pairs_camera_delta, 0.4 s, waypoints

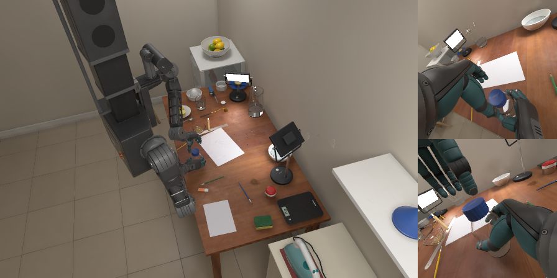R -80 125 2084, 9 -27 96, 99 -5 -10, 56, tips 17 11 125, 21 81 125, 4 83 125, -12 84 121. L -87 46 1996, 9 69 72, -61 61 -51, 80, tips 15 1 125, 21 -94 126, 4 -94 126, -13 -94 122. Base. Camera 2388, -7 -69 -72

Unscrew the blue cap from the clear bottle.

R: position x=+1 y=+5 z=+4 rotation rx=-0.2 ry=-0.2 rz=+0.3 grip=-15 thumb thumb_x=+1 thumb_y=+56 thumb_z=-23 index index_x=-1 index_y=-34 index_z=-9 middle middle_x=+0 middle_y=-18 middle_z=-4 ring ring_x=+1 ring_y=-10 ring_z=-1 | L: position x=+1 y=+11 z=+9 rotation rx=-0.3 ry=-0.3 rz=+0.3 grip=-8 thumb thumb_x=+0 thumb_y=-4 thumb_z=+0 index index_x=+0 index_y=+4 index_z=+0 middle middle_x=+0 middle_y=+5 middle_z=+0 ring ring_x=+0 ring_y=+5 ring_z=+0 | base forward=+0 left=+0 turn_left=+0.0
